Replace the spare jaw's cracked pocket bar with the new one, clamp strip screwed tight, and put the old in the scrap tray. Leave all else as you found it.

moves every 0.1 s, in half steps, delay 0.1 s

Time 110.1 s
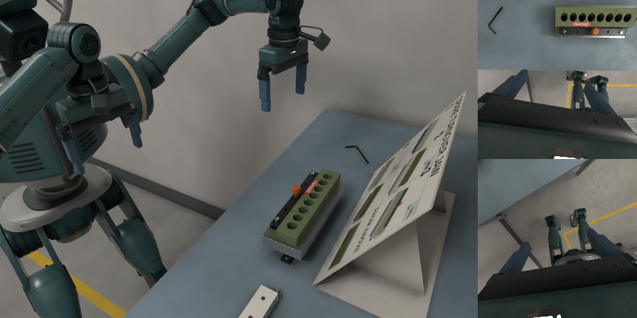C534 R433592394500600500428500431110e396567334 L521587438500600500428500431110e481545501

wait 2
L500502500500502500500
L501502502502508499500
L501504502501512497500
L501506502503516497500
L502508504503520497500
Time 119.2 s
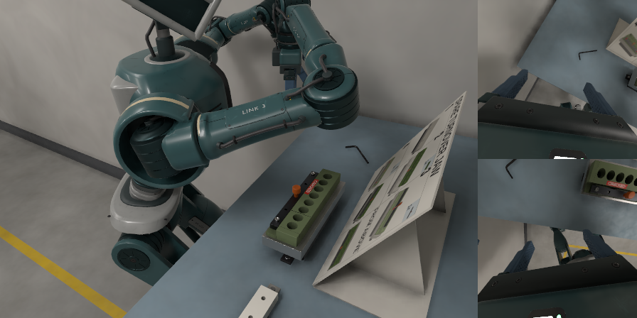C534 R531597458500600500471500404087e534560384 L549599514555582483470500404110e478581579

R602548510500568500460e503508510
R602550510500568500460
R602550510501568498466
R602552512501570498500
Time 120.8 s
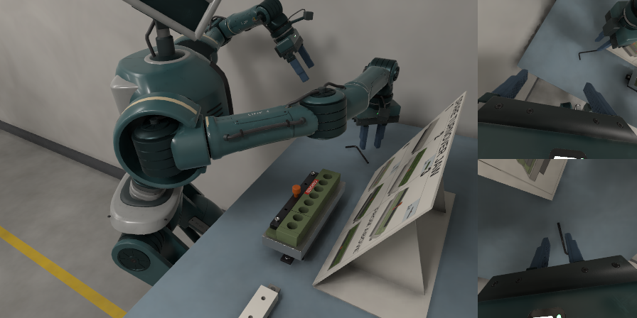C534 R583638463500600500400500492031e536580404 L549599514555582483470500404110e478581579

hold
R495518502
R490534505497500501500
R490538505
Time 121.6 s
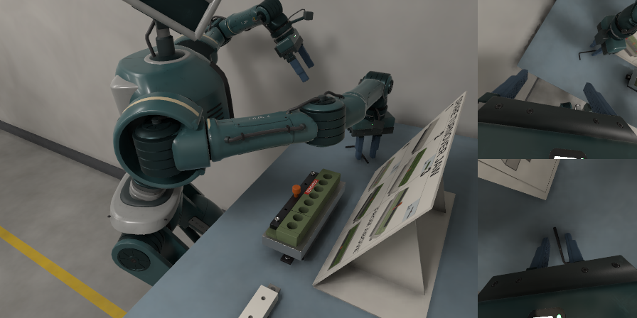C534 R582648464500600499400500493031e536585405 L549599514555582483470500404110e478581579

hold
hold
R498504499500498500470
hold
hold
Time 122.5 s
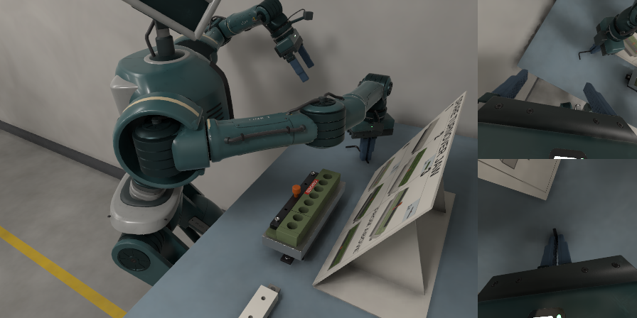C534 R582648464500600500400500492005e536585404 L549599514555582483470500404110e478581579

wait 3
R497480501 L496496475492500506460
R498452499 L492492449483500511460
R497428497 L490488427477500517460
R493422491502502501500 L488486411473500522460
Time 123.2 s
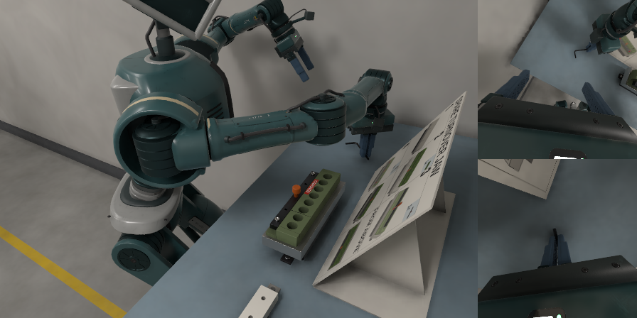C534 R581640464500600499400500492006e536580403 L548598504548584474471488405091e485581578

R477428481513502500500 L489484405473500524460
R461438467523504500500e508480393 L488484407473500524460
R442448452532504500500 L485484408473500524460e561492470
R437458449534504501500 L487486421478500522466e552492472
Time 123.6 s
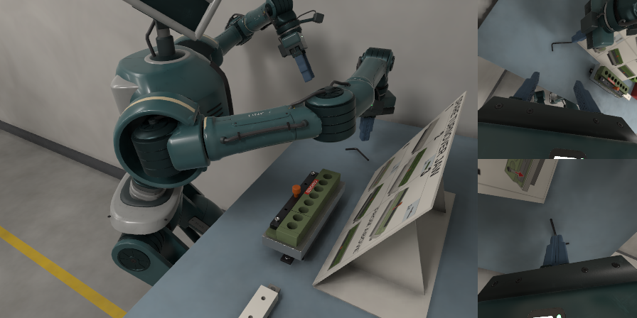C534 R573626457501599514400502494000e537575382 L545594484532584457476463410055e501579571

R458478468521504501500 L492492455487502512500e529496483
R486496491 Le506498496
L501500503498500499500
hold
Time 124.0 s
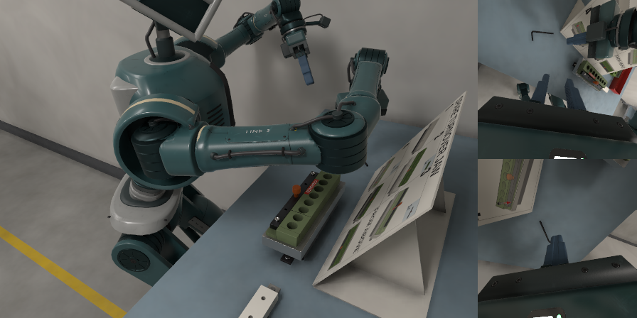C534 R568623453501597523400502496000e535576372 L544593478527583452477457413030e505578569

hold
R514510509492500499530
R531522519483500500500
R545534528476498502500
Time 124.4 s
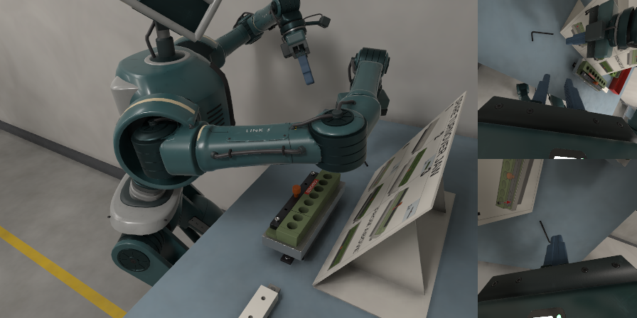C534 R570624454501598519400502496002e536576378 L544593478527583451477457413030e505578569

R552540528472498501500
R540544525477498500500
R526544516485500499500
R514544507
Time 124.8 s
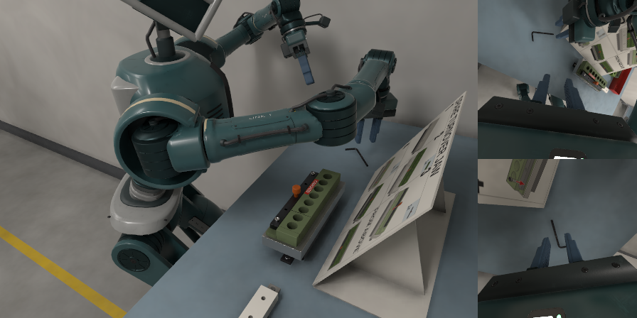C534 R579633460499600502400499495030e537578397 L544593478527583451477457413030e505578569

R506538502498500499500
R502522501
hold
R500500500
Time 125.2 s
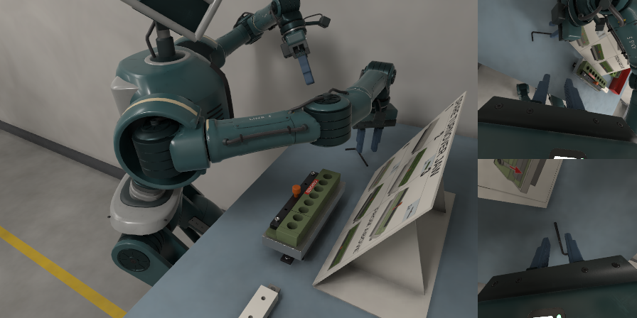C534 R580639460499600500400499495030e537581399 L544593478527583451477457413030e505578569

hold
R500502500
R500516500
R498530499499500497500
R498534499
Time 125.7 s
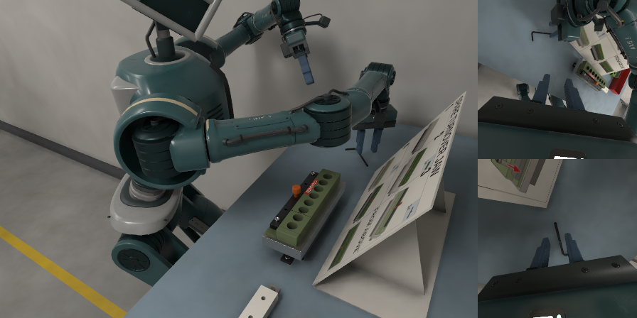C534 R580642460500600500400500495030e537582398 L544593478527583451477457413030e505578569

R498528499
R500524500
R500522500
R500514500
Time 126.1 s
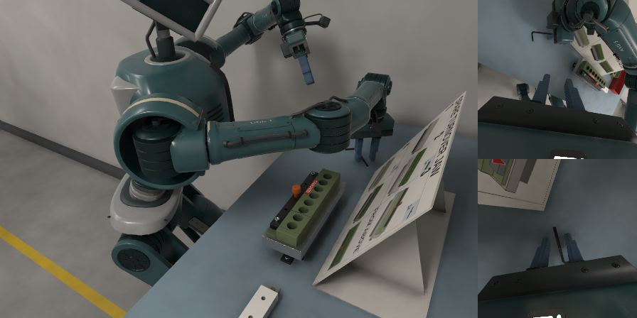C534 R580648460501600500400501495030e537585398 L544593478527583451477457413030e505578569

hold
R500504500500500500470
hold
hold
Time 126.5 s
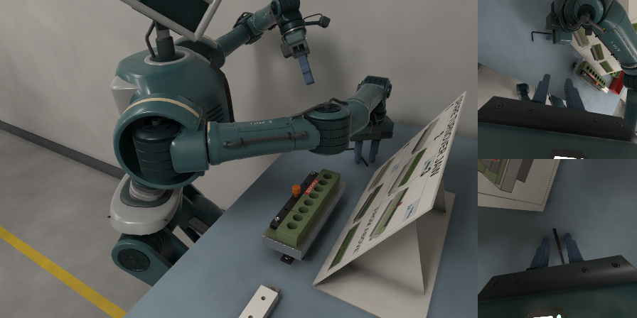C534 R580648460501600500400501495022e537585398 L544593478527583451477457413030e505578569

hold
hold
hold
hold
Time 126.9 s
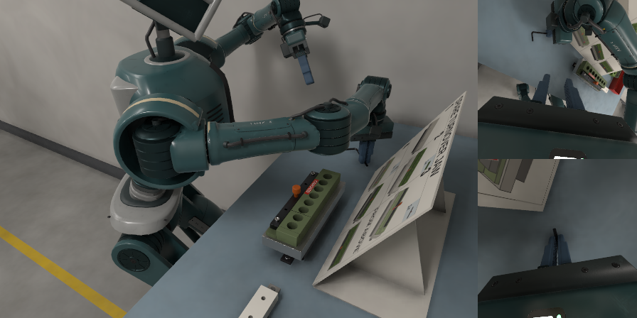C534 R580648460501600500400501495005e537585398 L544593478527583451477457413030e505578569

hold
R502480501
R500454500
R497432497
R492424493502500501500 L498498495499500502500
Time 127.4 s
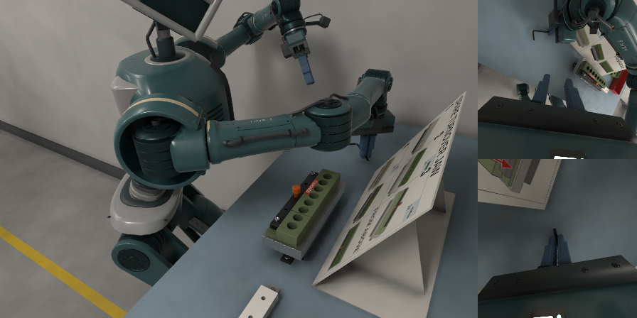C534 R580640460501600500400501495005e537581397 L544593478527583451477457413030e505578569

R480428485510502501500 L495496477495500507500
R463436472521504501500 L494494458489500513500
R441444456532504498500 L492490444486500516500
R427450443540504499500 L491488440485500518500
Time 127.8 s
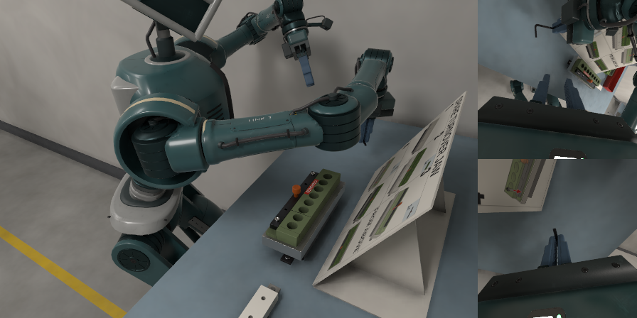C534 R572626454502599514400503497005e536575379 L543592470520582446481449416030e510578565

R418452438544504502500 L489488439485500518500
R416452437544504502500 L489490439485502518500
R413452438544504502500 L491488440485502518500
R416452437544504502500 L489488439485500518500e533498467
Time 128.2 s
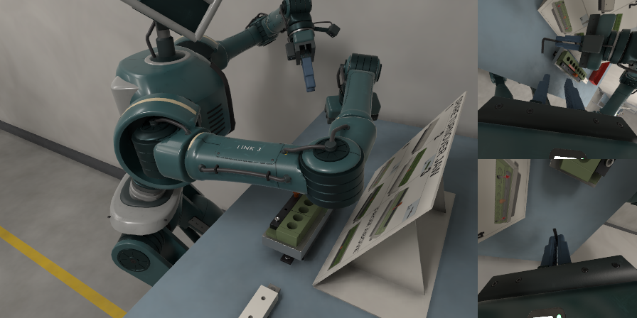C534 R555615441503589545400503501005e525580346 L540589457508577437488438423030e519578558

R423454441541502504500 L491490442485500518500e528496467
R429458448537502502500 L490494444487502519500
R446468460529502502500 L494504451491502514500
R463478472520500503500 L495512458495500509500
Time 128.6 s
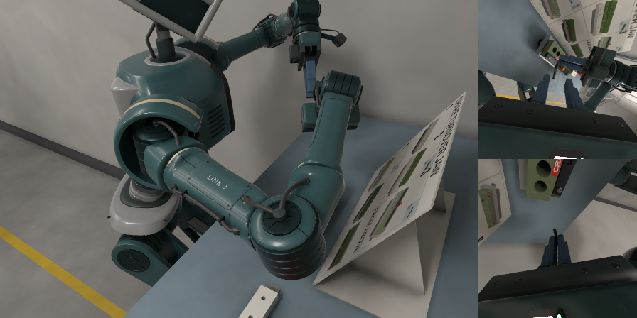C534 R540606429504574567400501504005e506585326 L538588444498572430496430428030e525578551

R481488487510500501500 L497522465
L498528468
L499528472
L500526477
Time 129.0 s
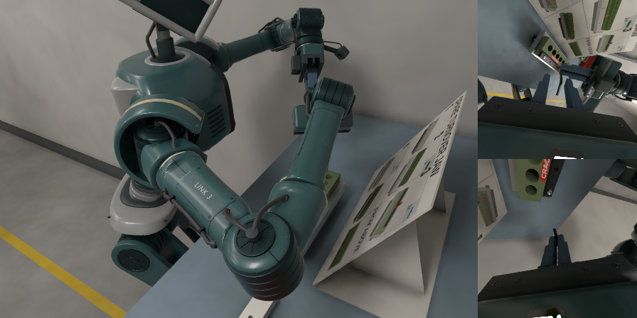C534 R538604427503571570400501504005e503586324 L538593437497571430497430429030e529580546

L499516485
hold
hold
hold
B500501497
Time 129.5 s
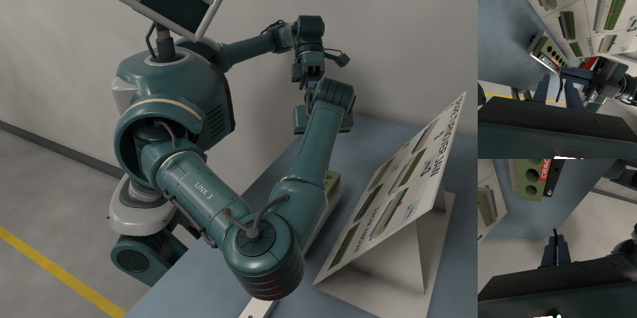C534 R538604427503571570400500504005e503586324 L538595435497571430497430429030e530581545

B500504487
B500508473
B500512459
B501515447
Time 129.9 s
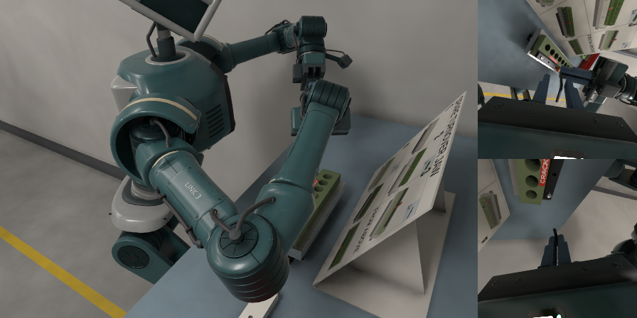C534 R536604423510571570401500514005e493586323 L537595431490571430491430430030e537581541

B501517438
B501519431
B501521427
B501521427
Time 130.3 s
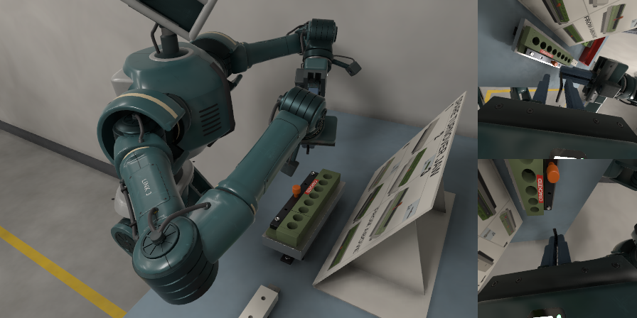C534 R531604415523571567405501532005e469586325 L533595423478571433478430433030e556581530

B501520429
B501519434
B501517442
B501513453
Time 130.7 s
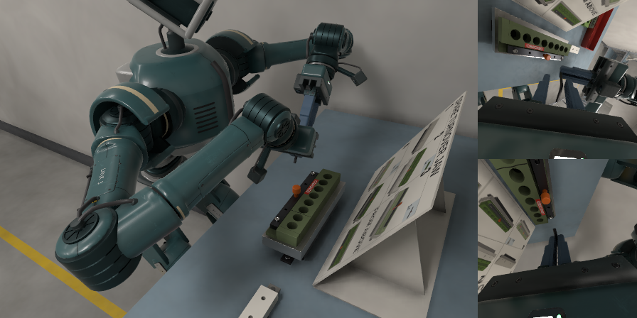C534 R524604408536571561413501550005e445586332 L528595415465571439465430438030e571581515

B500509465
B500506479
hold
hold
